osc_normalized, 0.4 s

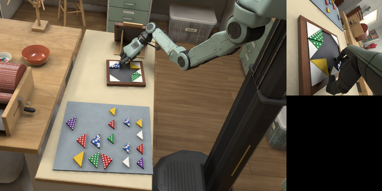R 530 -441 34, 28 -24 -93, 65 76 0, 28, tips 22 24 129, 22 89 131, 8 52 89, -13 49 79. Base. Camera 514 1056 1169, -6 -73 -68, -99 -4 13

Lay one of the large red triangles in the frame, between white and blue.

[0.117, 0.443, 0.117, 0.048, 0.053, -0.169, 0.52, 0.000, 0.000, 0.000, 0.000, 0.000, 0.000, 0.000, 0.000, 0.000, 0.000, 0.000, 0.000, 0.000, 0.000, 0.000]
